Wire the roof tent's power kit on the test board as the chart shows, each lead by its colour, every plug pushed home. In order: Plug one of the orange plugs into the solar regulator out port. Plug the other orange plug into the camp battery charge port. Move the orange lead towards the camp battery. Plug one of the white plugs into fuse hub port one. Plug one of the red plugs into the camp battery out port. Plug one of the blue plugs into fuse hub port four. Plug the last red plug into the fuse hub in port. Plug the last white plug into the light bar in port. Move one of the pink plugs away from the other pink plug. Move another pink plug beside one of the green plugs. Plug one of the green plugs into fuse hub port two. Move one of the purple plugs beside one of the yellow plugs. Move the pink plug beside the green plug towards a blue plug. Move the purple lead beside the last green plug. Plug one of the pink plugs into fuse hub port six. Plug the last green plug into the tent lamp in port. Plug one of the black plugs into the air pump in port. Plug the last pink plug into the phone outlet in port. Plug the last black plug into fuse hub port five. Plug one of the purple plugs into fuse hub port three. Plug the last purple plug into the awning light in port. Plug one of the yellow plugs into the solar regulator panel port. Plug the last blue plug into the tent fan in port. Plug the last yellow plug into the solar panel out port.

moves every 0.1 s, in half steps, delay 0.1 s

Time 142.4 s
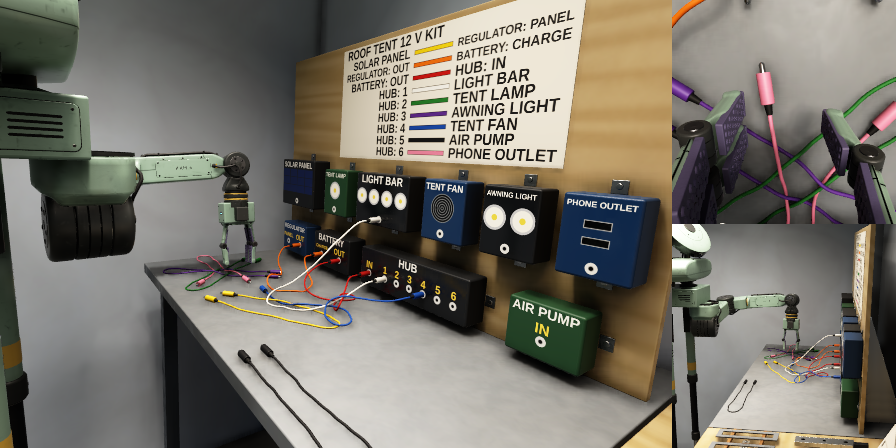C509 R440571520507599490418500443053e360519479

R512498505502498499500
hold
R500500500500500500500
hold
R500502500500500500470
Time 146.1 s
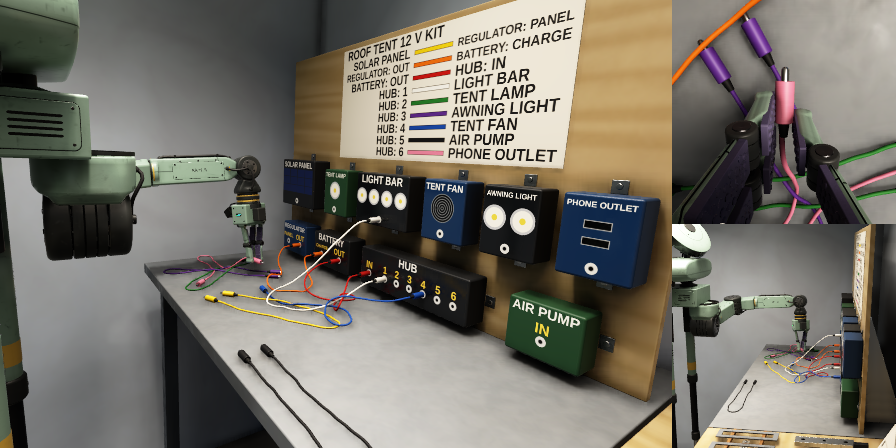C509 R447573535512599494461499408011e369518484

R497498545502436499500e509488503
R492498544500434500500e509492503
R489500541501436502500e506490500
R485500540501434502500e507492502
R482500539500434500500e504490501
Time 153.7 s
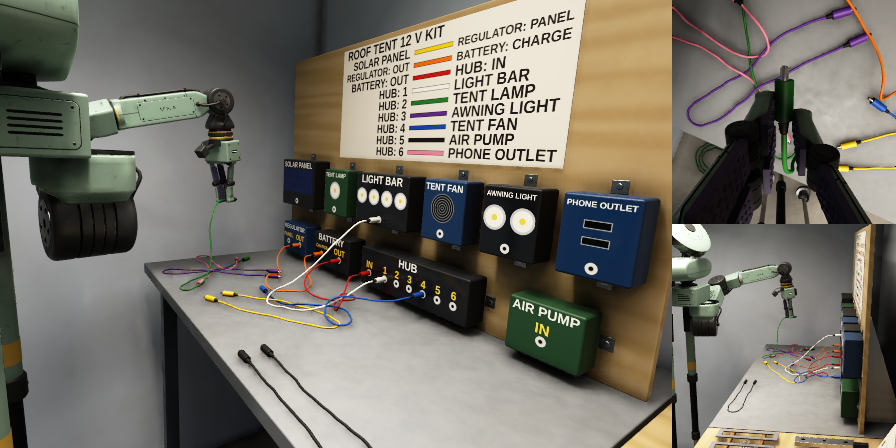C509 R427525525506599512587500451011e354494466

R470410407496510501500e476488468
R479410400496510501500e482488474
R507426398498512501500e499494496
R539444399498512501500e517494516
R576474406498512501500e542492536
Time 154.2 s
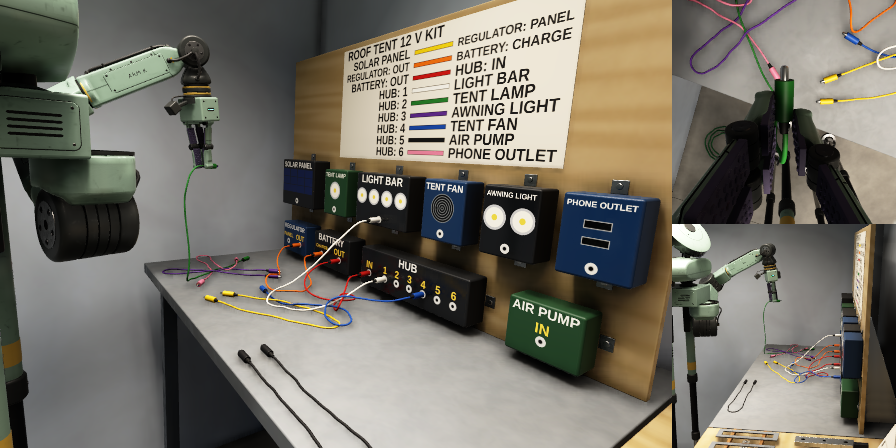C509 R422505503508599511583500444011e350492460

R601498420498512501500e561492551
R615518432498512501500e577498561
R620526439498512499500e585500562
R619534444498512499500e590500557
R618540446498512499500
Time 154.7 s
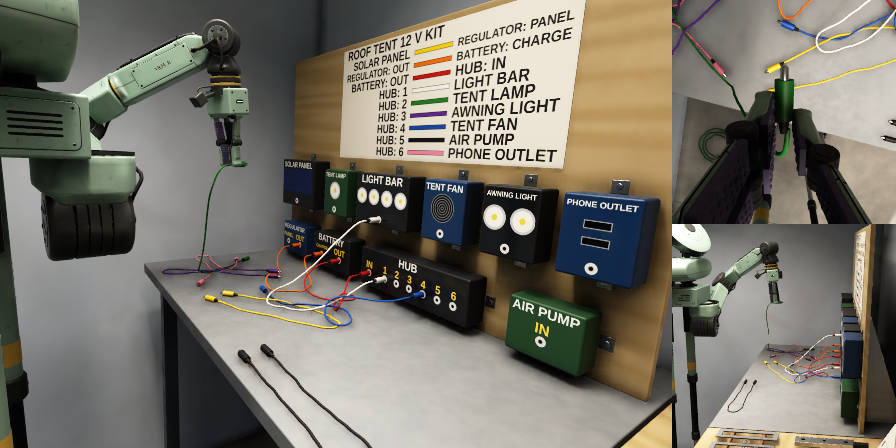C509 R450506481507599510575501434011e369490475

R618552446499512498500
R614562449499512498500
R607574453499512498500e581500528
R598582458499510496500e578508525
R595590463499510496500e578516525
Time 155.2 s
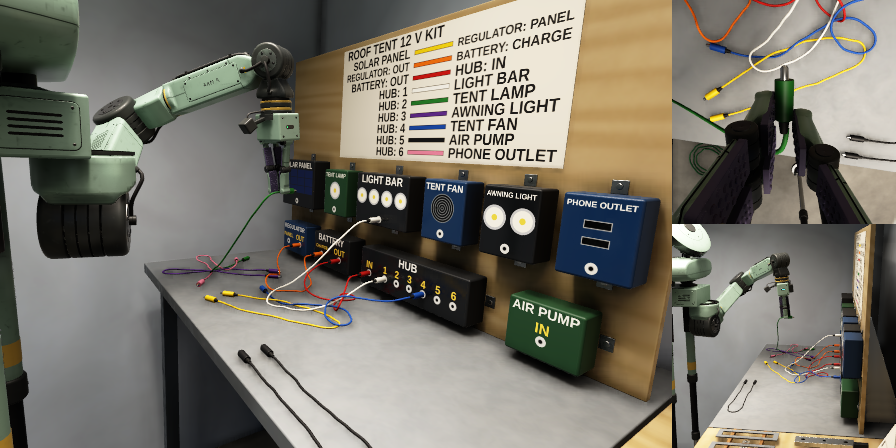C509 R476519470508599508569501428011e388488482

R593596468499510498500e582522524
R594600478499510498500e583528521
R593602489499510498500e583536519
R590600507499508496500e579546518
R588600524501508498500e574550516
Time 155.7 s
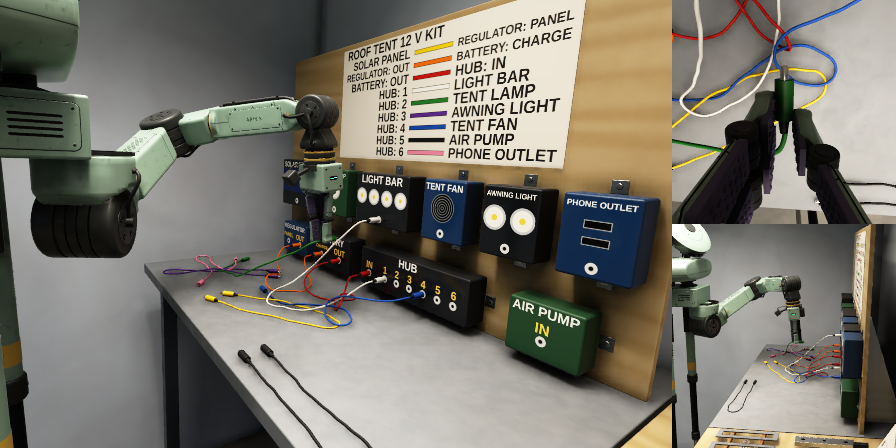C509 R499543463508599507563500422011e409494487

R589594540501508498500e570550510
R590586548501508498500e571552506
R581568549e561544503
R570552546e554536499
R550532533e539524497
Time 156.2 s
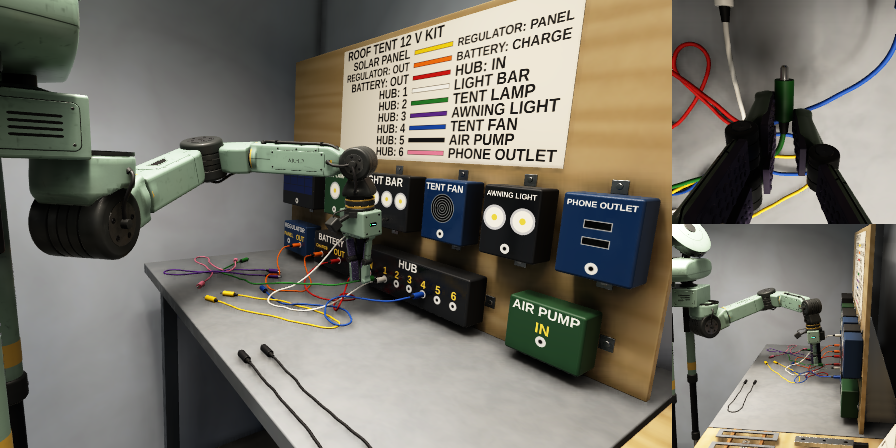C509 R523567474509599506557500418011e430508490

R532520522e522514498
R515508510
hold
R501500502
hold
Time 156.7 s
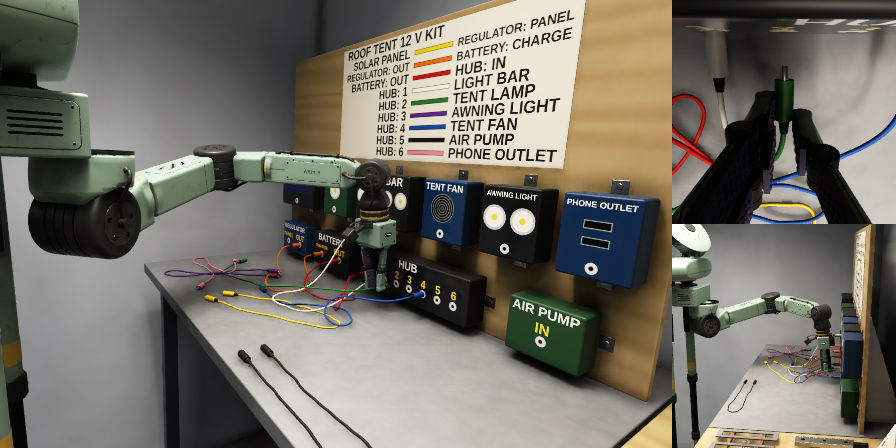C509 R529571477510599507558500418011e434510489

hold
R507500504
R514500511
R516500512
R516500512
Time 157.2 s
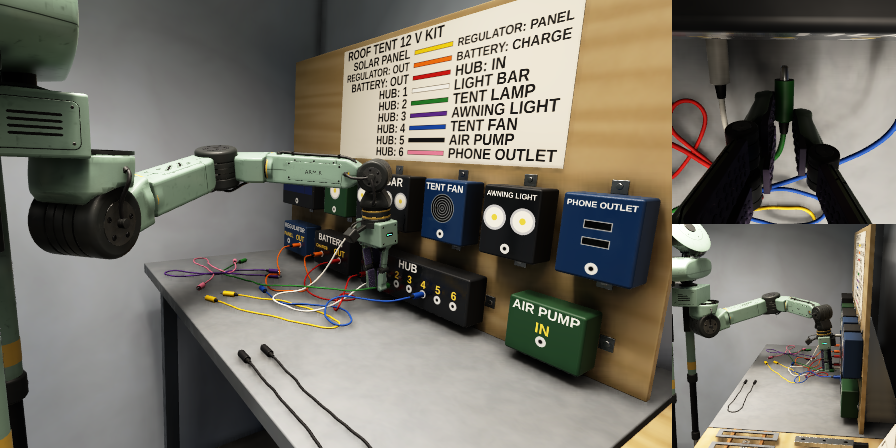C509 R530571479510599507557500418011e435510489

R515500508
R513500509
R513500509501500498500
R513500509
R513500509503500495500
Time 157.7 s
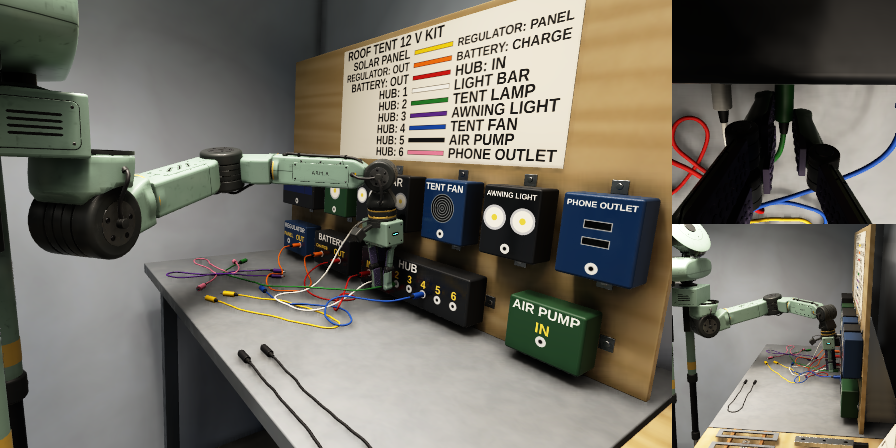C509 R533571481510599507557500418011e438511488

R515500510505500494500
R515500510504500493500
hold
R510498505503500495500
hold
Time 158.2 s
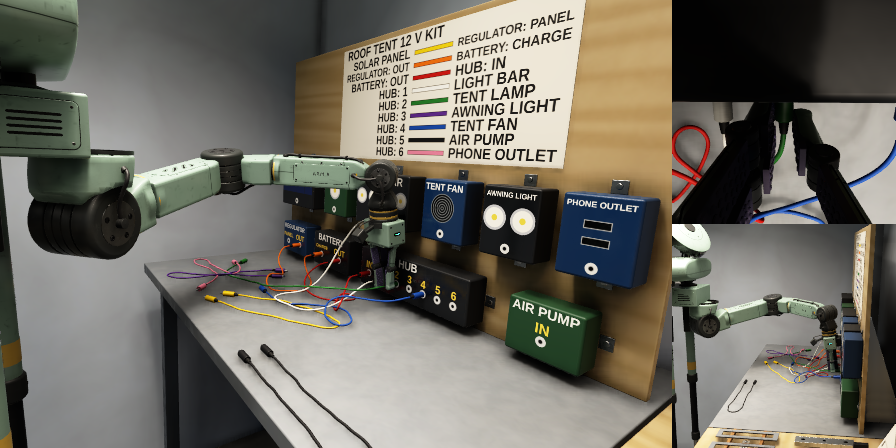C509 R535571482512599508557500418011e438511488

hold
R505500503501500498500
R500500500499500498512
hold
R500500500500500500500
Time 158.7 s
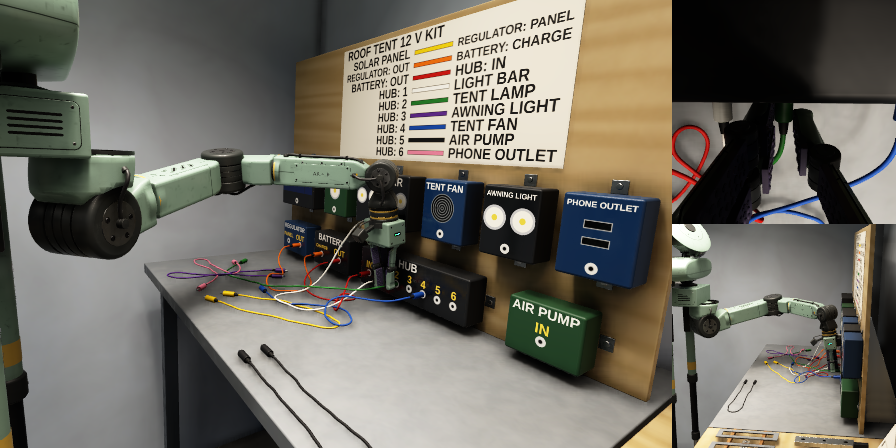C509 R535571482512599508558500418018e438511488

hold
R498498499e498492499
R492486494501500498500e485482500
R480474487503502497530
R453466468
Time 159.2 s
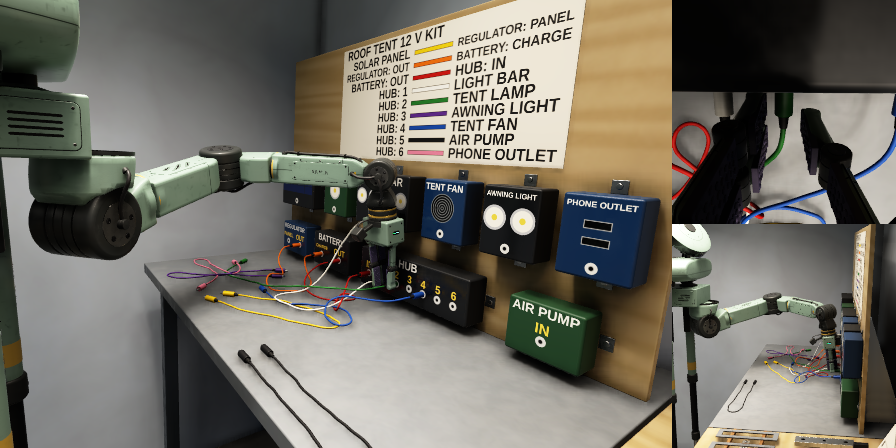C509 R533568481513599509557500418023e436509488

R427466451500504500500
R404474445498508501500e418478512
R389484450498512501500e403482510
R382496468499516502500e392496509
R376502491499520502500e380506504
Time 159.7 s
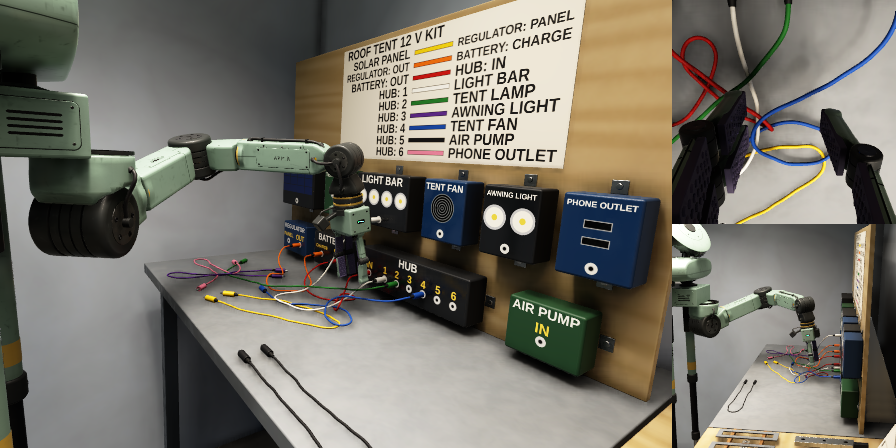C509 R512563469514599508552500414053e420504491

R383504529497522503500e377518499
R392506559497522503500e377526493
R408506584497522505500e392532488
R416506596499524504500e408532484
R422506603499524502500e421530482
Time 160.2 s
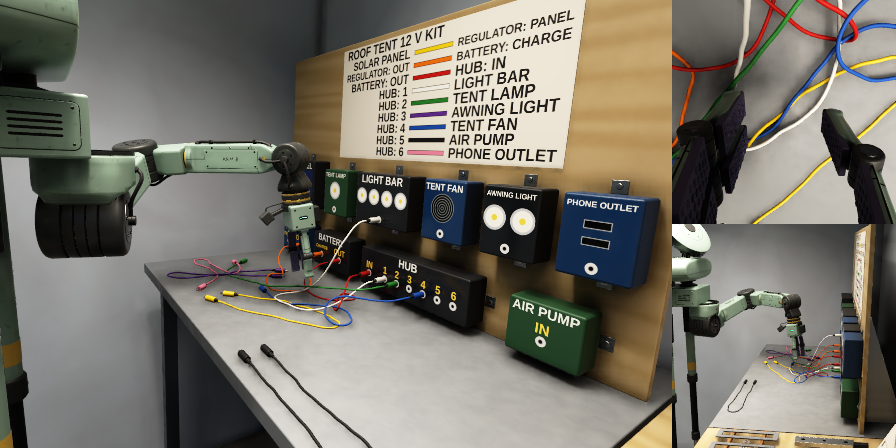C509 R483564484514599504532500405053e384511489

R425506606499524502500e430528481
R429506607501522502500e447522482
R433508605501520504500e458520485
R438512608501518504500e474518491
R445516608501518502500e486518496
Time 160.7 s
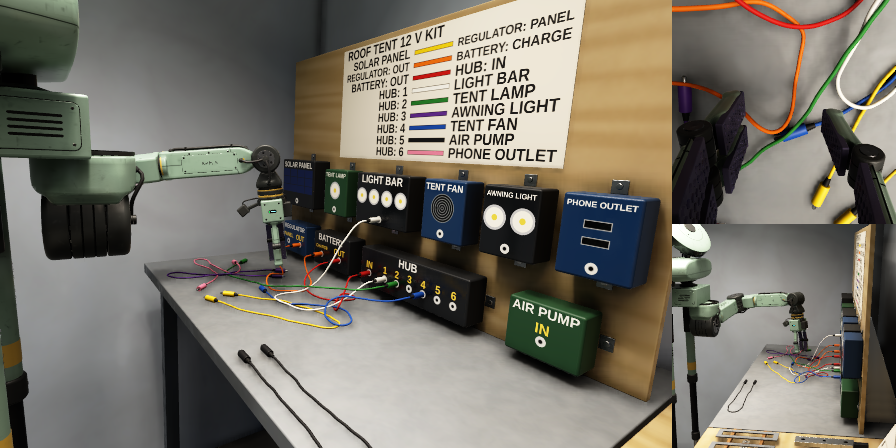C509 R466565509513599501515499401053e372516485

R463520592502514501500
R475522578502510501500
R489518553
R496512535
R501504516
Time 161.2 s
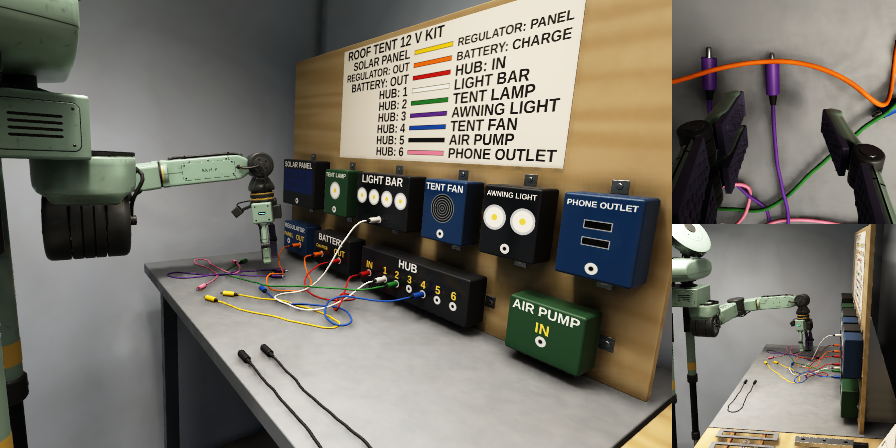C509 R458570529512599500505499400053e372521486

hold
hold
hold
hold
R502510501500500500470
R507524502
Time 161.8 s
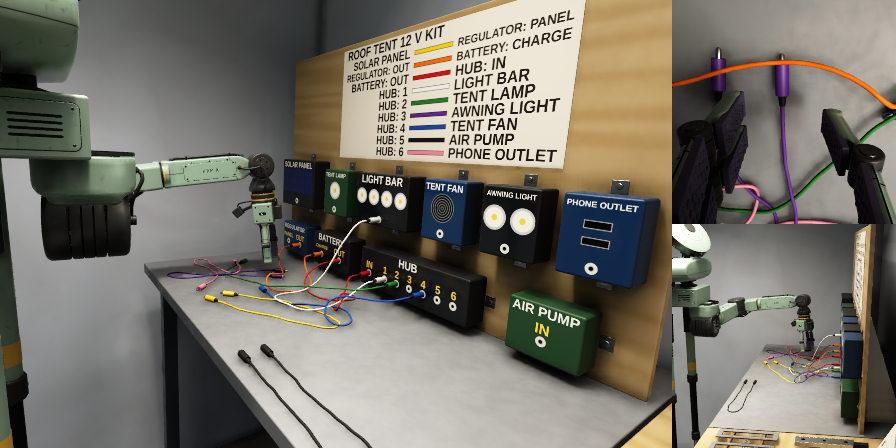C509 R458570530512599500505500400053e373522486

R507538502e503516503
R506544500e501516502
R504544499e498516501
R502536501
R501524502
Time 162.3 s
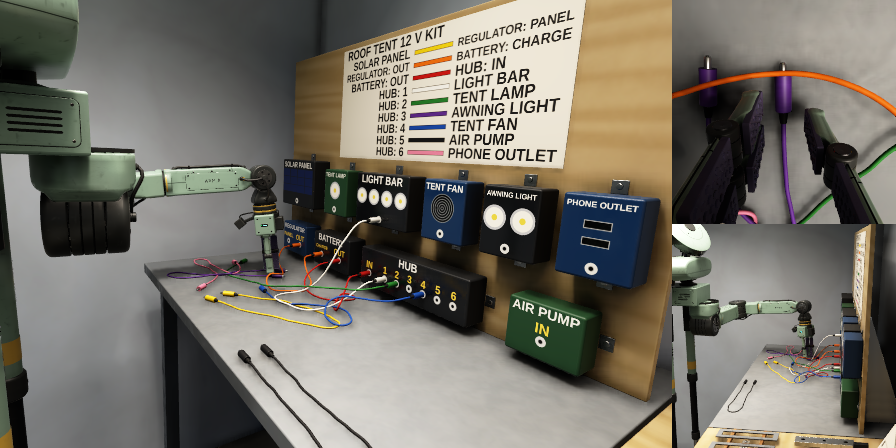C509 R460580530512599500505500400023e373526487

R500514500502500499476
hold
hold
hold
R500502500
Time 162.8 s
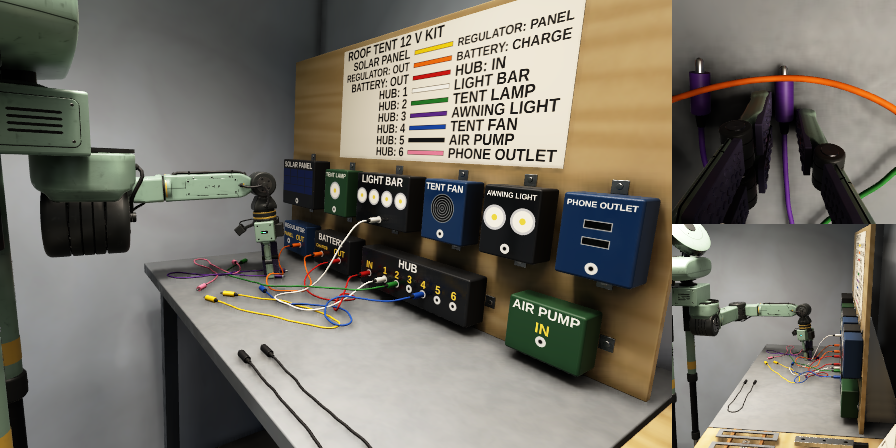C509 R460582530512599501505501400012e373527487

hold
hold
hold
hold
hold
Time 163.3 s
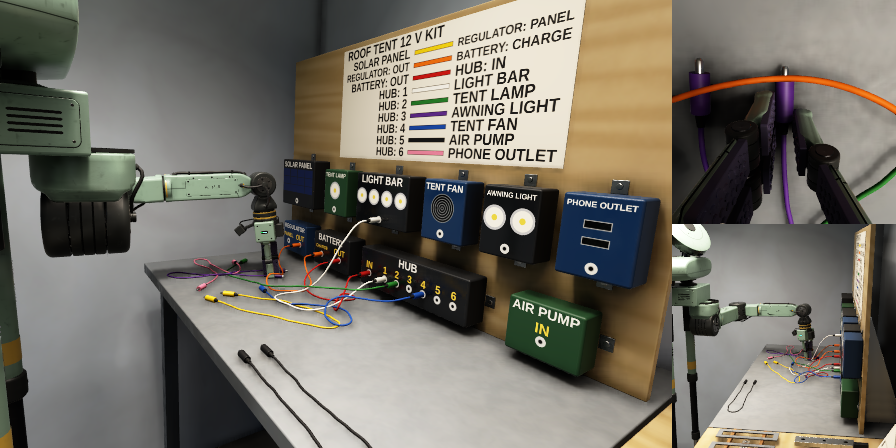C509 R460583530512599501505501400011e373527487

R500486500
R498466501
R494434500500502500500
R488408495500506500500e496452495
R479394485500512500500e488446489
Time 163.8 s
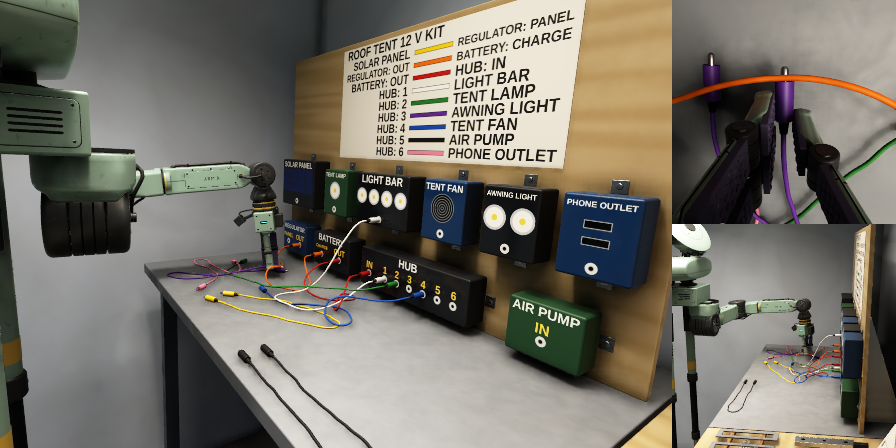C509 R459571530512599501504501400011e372521486

R471396473498518501500e480448483
R474402456498522501500
R479412437498524501500
R481432416498528501500
R475452403498530501500e461484474
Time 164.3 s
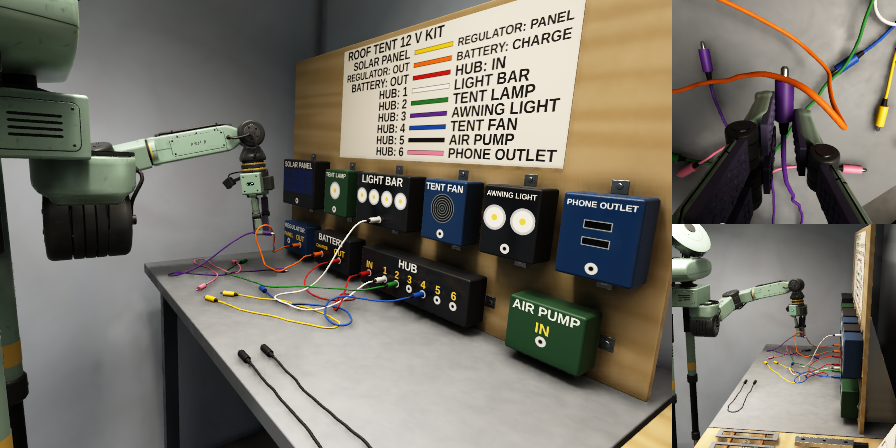C509 R453548519512599499487501401011e368512482

R467474397498530501500e451494469
R460488395498530501500e444486458
R452500393498532501500e436484448
R446506397498532501500e438496447
R444518402498530501500e440520451
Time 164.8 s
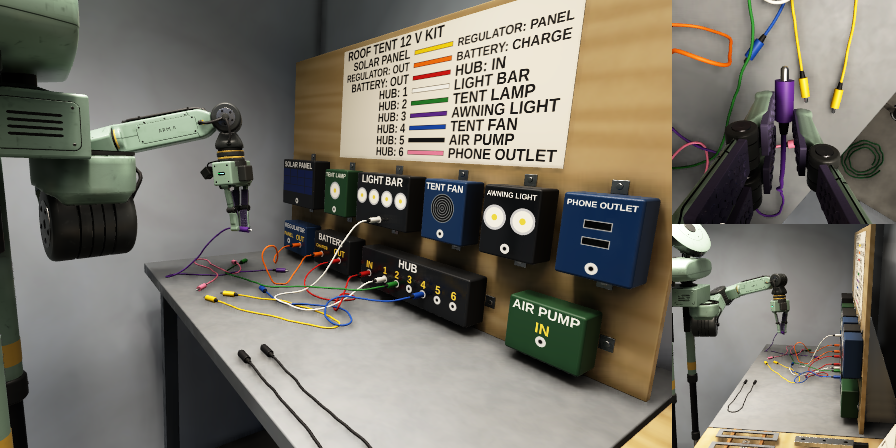C509 R442543490511599496458501409011e351508470

R445530406496530501500e443536454
R461552411496530501500e457548467
R481574416498530501500e471554479
R505588432498528501500e492554500
R517596445498526501500e502554512
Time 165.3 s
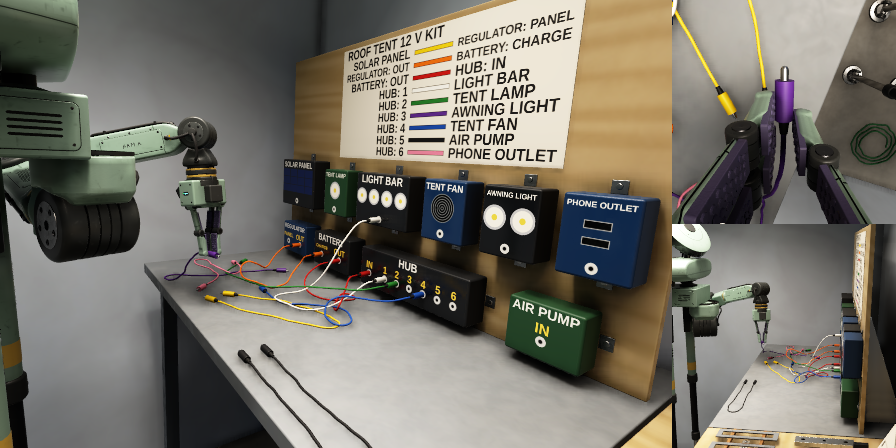C509 R434558469509599493437501423011e341520463

R521596458498520501500e507552517
R517588472500516500500e506548513
R510574485500512500500
R505558496
R502540499500502500500
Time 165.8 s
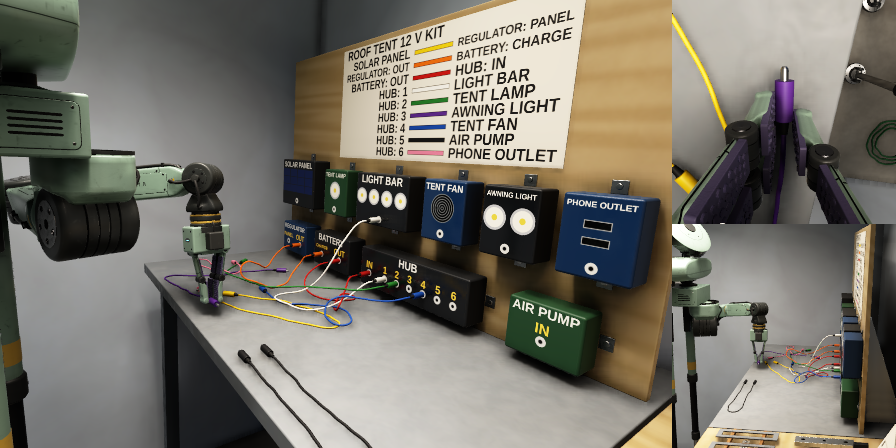C509 R438579462508599491427499432011e344531466

R501526502
hold
R500504500499500498512
R500502500
R500502500500500500500
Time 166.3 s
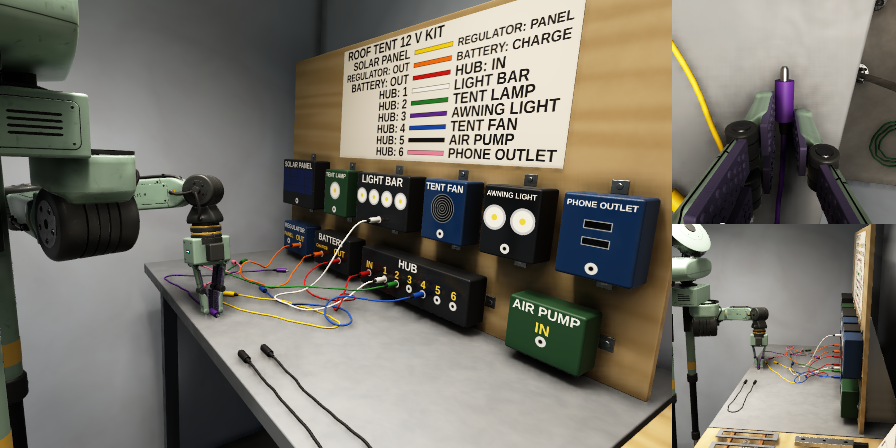C509 R438582462508599490427500432015e343534465

hold
R502502501
hold
hold
hold
R500488500500492500500e498486499
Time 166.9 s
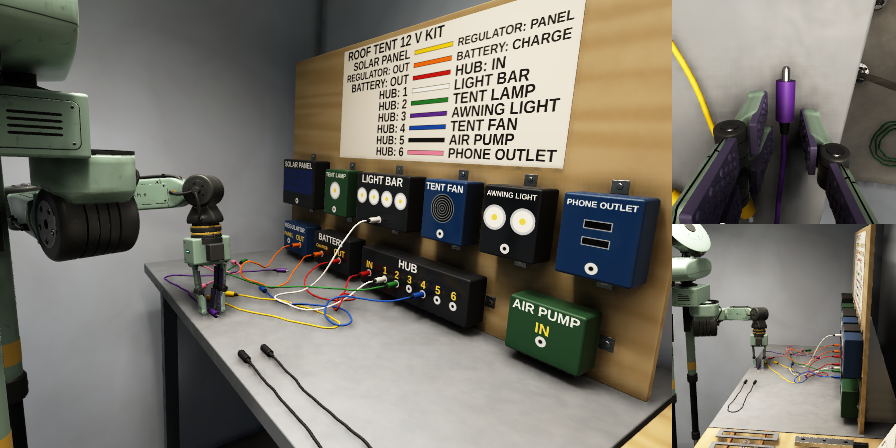C509 R438583463508599491427500432022e343533465

R499472504500482500530e493474496
R496458522499466498500
R495456545499452498500
R494466564500442500500
R495480575500438500500
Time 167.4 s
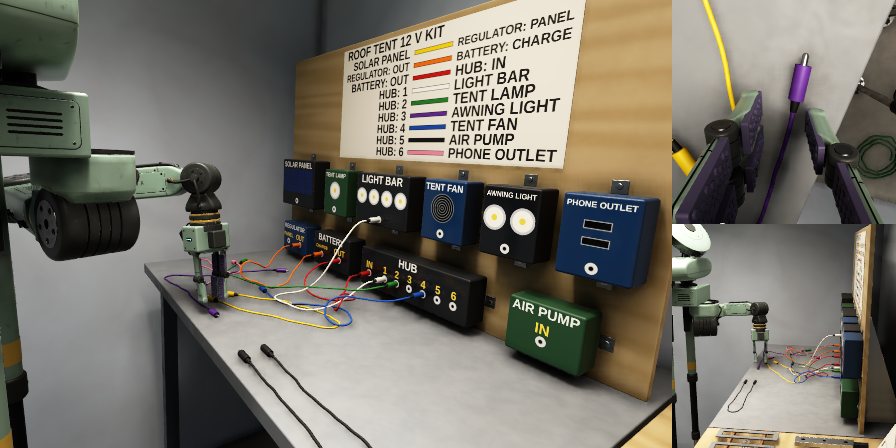C509 R437575467511599493444500417034e342528464

R494490577500436500500e496478495
R493494575500436500500e501474498
R492496571501436502500
R495498566502436499500
R493498567502434499500
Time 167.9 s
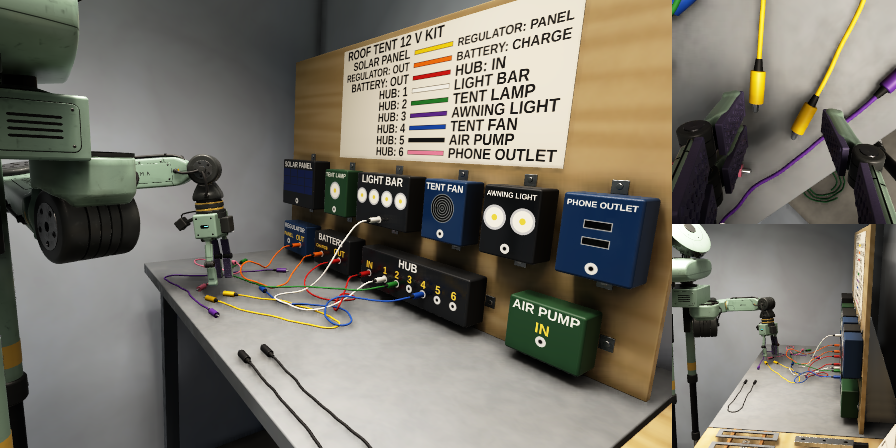C509 R436572486512599499497499400054e342523463

R494498564500436500500
R494498564500436500500e512482511
R496500564502436499500e514474511
R494498562502436501500e514478512
R494498562501436502500e517484516
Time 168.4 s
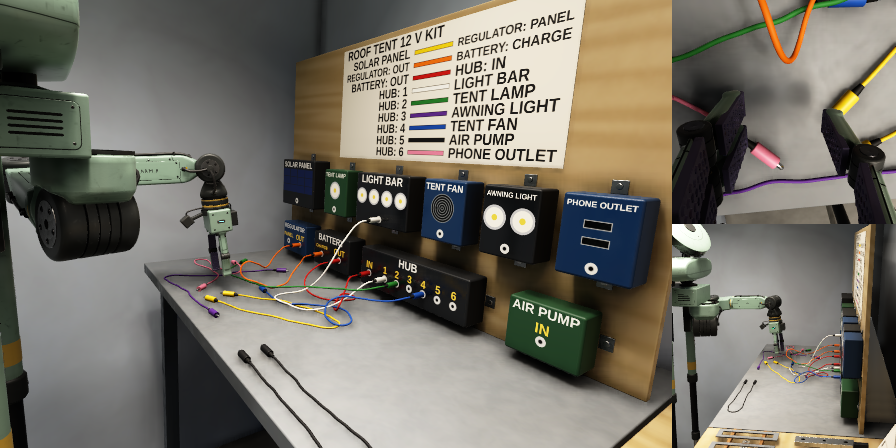C509 R434572505510599507557500418053e345518466

R494498564500434500500e520484517
R494500564502436499500
R494498564502436499500
R492498565502436499500
R493498567502436499500e530486522
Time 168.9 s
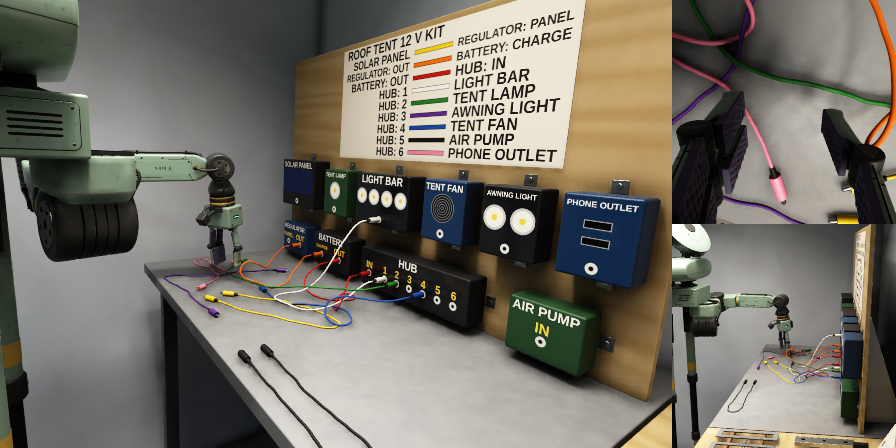C509 R432571521505599511593499463053e351515471

R493498569501434502500e535482525
R494498571501434502500e540486528
R493498573502436499500e540494528
R492498578502438499500e544494529
R492496579502442499500e549498531
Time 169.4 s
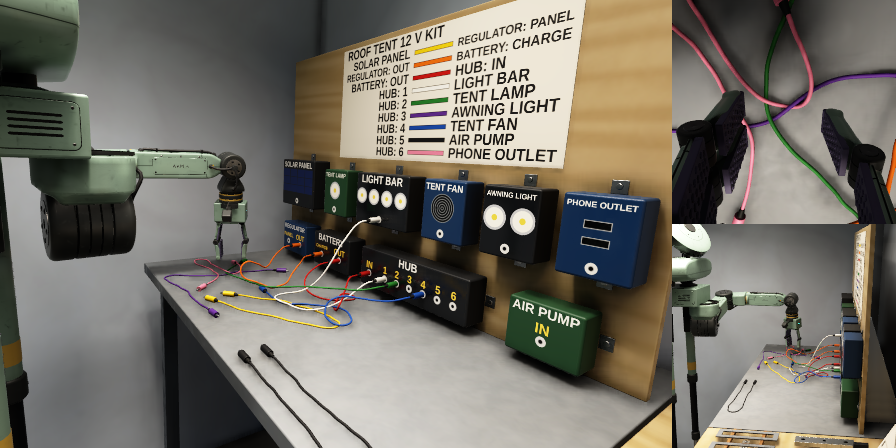C509 R431571538498599512599500515053e359512477

R494496577500448500500e550496529
R494500564500460500500
R495498547502476501500
R497500532502490501500
R498500515502498499500
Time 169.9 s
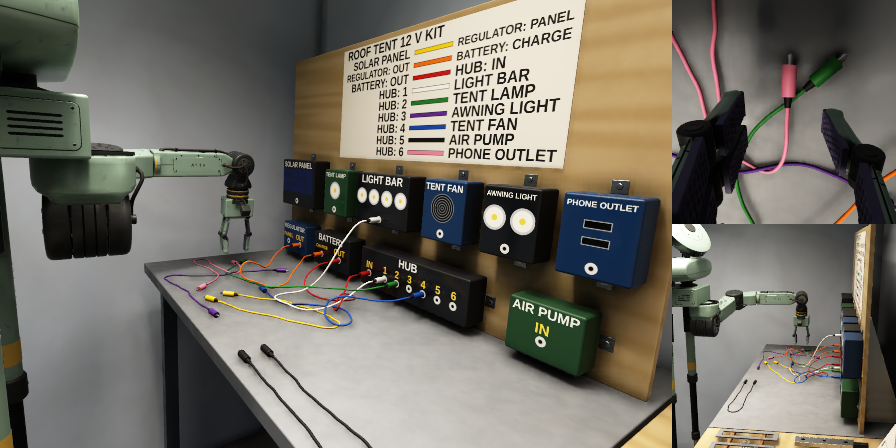C509 R429570555494599510585500553054e371512484

hold
R500500500
hold
hold
hold
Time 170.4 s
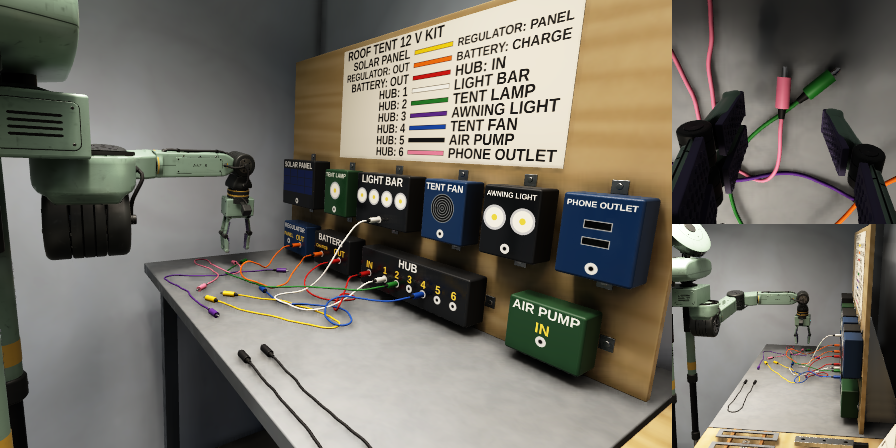C509 R429570557494599510584500554054e371512484

R493504512500502500470
R484512524500504500500
R480528531501508502500
R480542531501512502500
R486546523
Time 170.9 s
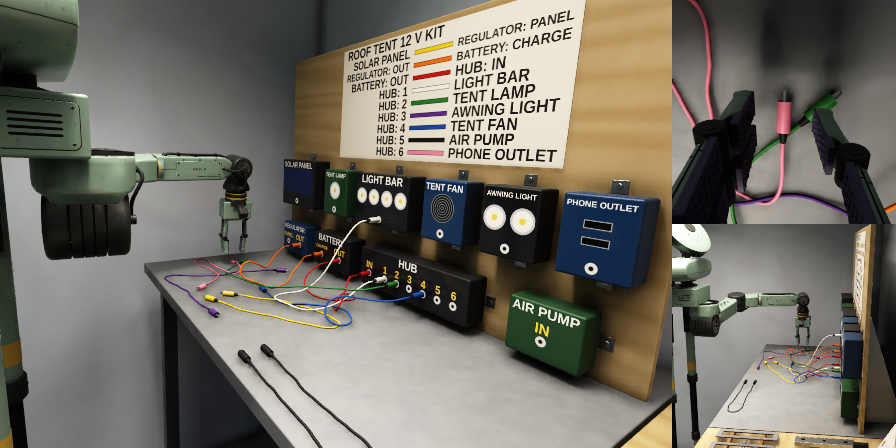C509 R425574562493599511586500551036e372515485

R493542511500504500500
R499530502e498508499
R500520500
R503508497
R505504490
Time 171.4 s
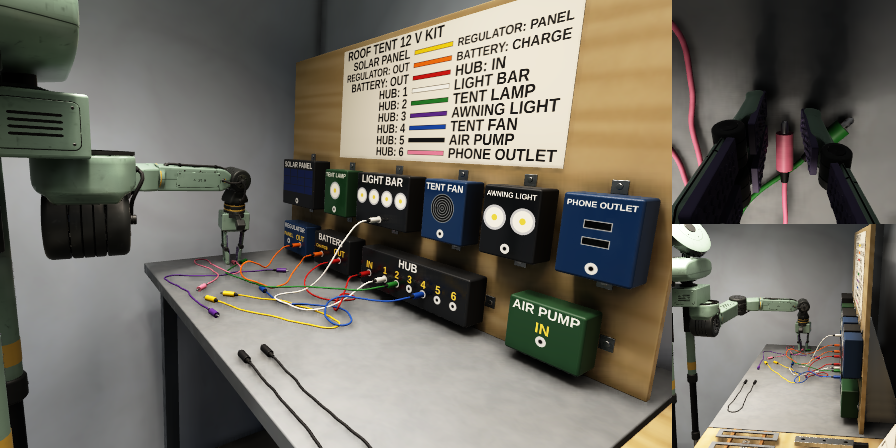C509 R424582564494599511588500548024e373519486

R509502483
R512502478
R513502480
R510502485500500500476
hold
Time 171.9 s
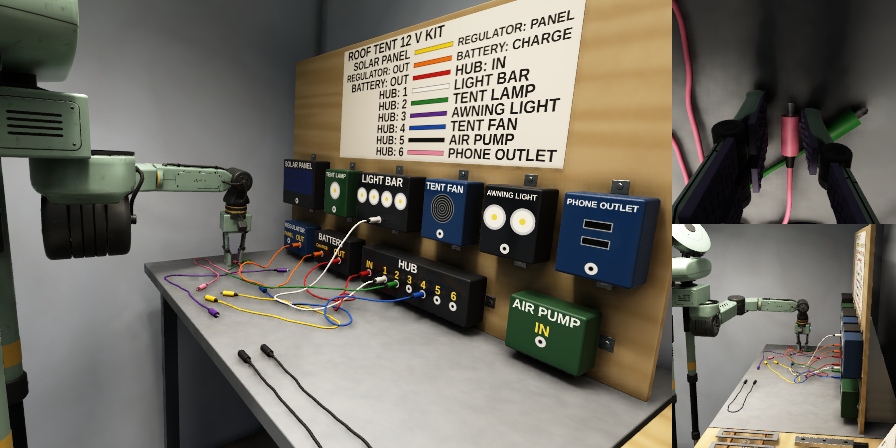C509 R427582560494599511588500548023e371519485

hold
hold
hold
hold
hold
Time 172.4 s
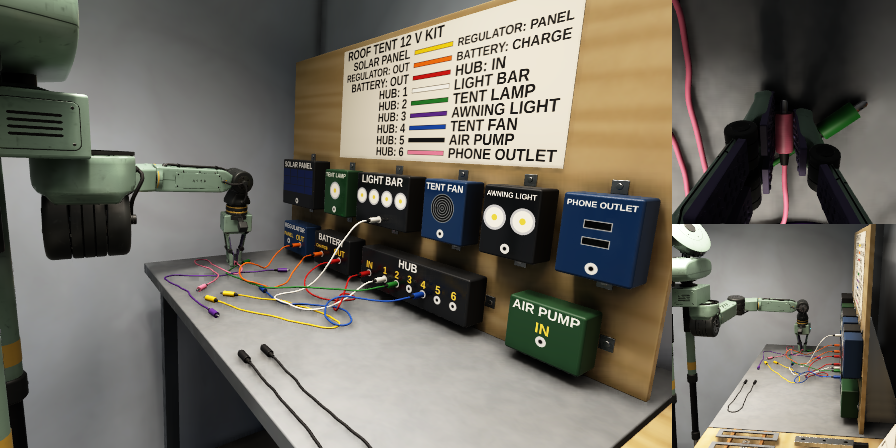C509 R427582559494599511588500548012e371519485

hold
hold
hold
hold
R500486500
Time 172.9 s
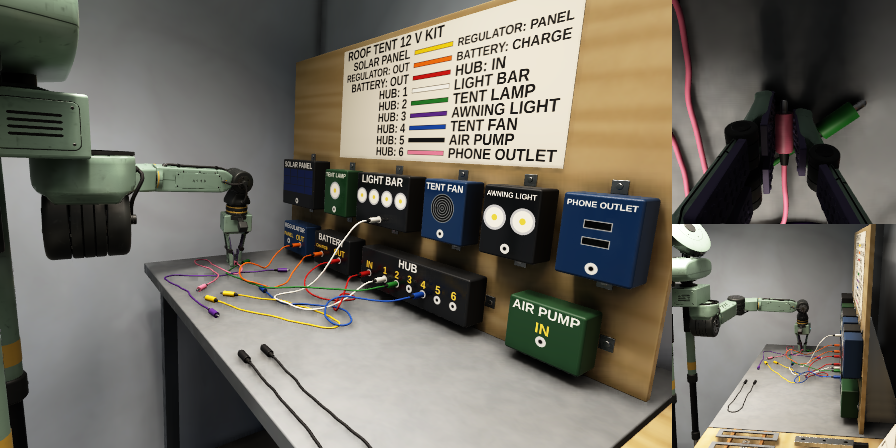C509 R427582560494599511588500548011e371519485

R502468499500502500500
R514446498500508500500
R529434498500518500500e518468503
R544446495500538500500e523472506
R556468492500554500500e523486508
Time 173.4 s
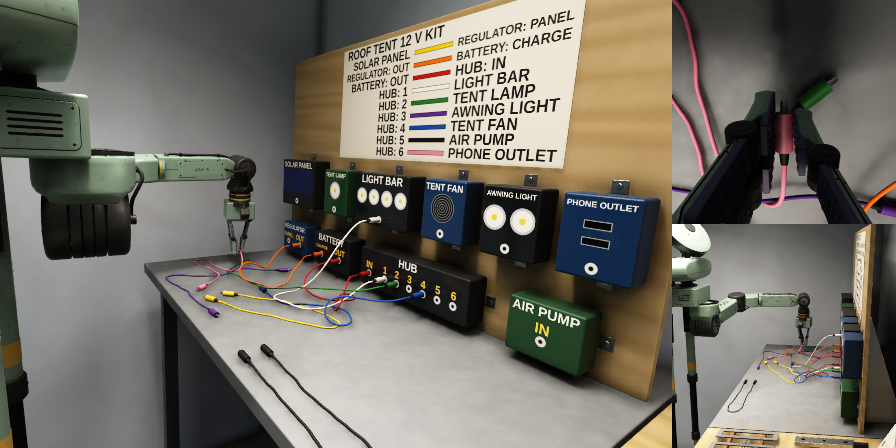C509 R431571559495599512592500540011e373515485

R558486485500562500500e519496509
R557492481500564500500e515504508
R549494475499564498500e508504506
R544496472499564498500e503506503
R541494469500564500500e500502500
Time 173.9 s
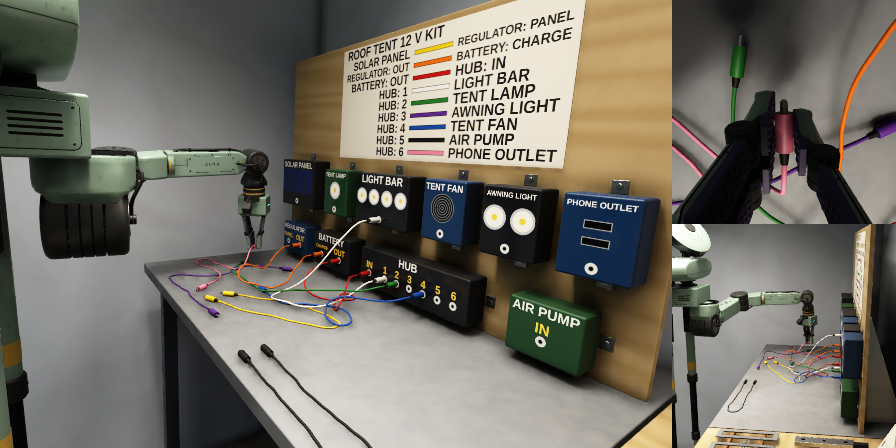C509 R445568554501599512599500486011e377513487

R538496468500566500500e503508503
R534496467498564501500e500504500
R531498464498564499500
R530498462500564500500
R527502458500564500500
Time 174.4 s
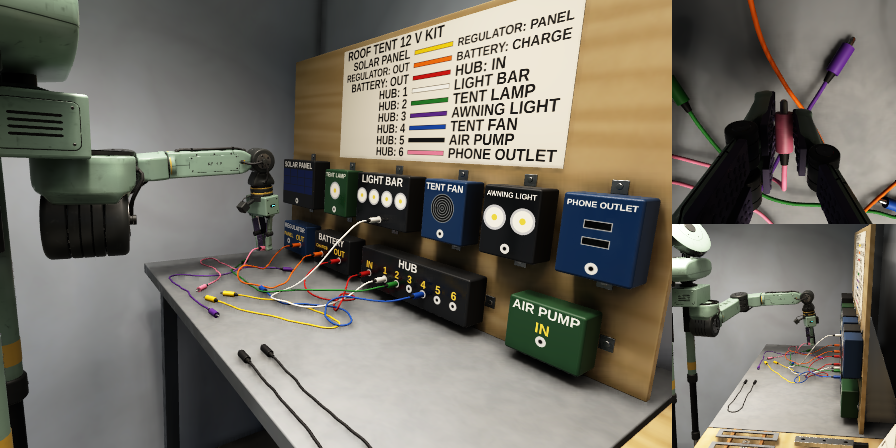C509 R454567546508599509575500433011e377514487

R525502457498564501500e498508501
R522502456498566501500e498508501
R522504454500564500500e496508499
R519508453499562498500e496510499
R517514451498562501500
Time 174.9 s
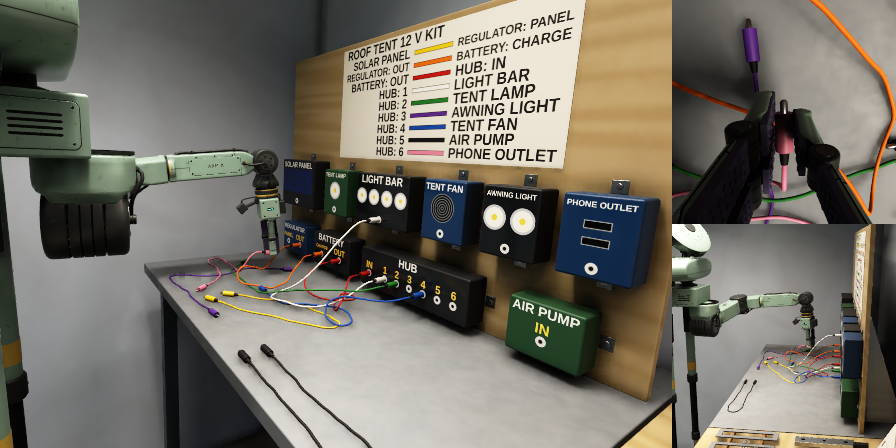C509 R461568533512599503521501402011e375518487

R515524452498562501500
R513536459500558500500
R508546471500550500500
R506548484498536501500e501524502
R502546493498520501500
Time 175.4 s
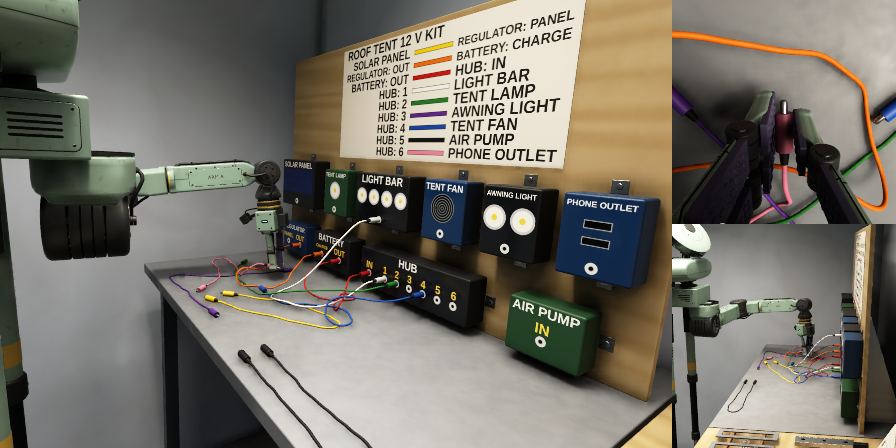C509 R463576524512599497476500403011e375523487

R500534500500508500500
R500524500
R500510500
R500504500500500500512
hold
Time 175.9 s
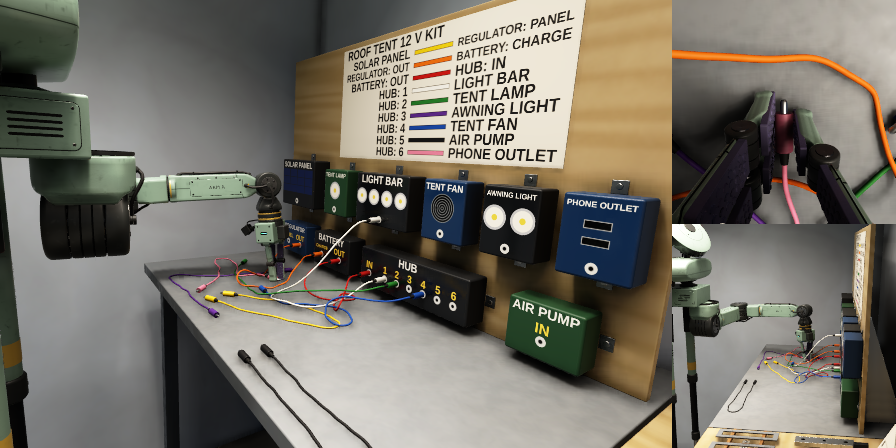C509 R463582524511599496471500404012e375527488

hold
hold
hold
hold
R501492502
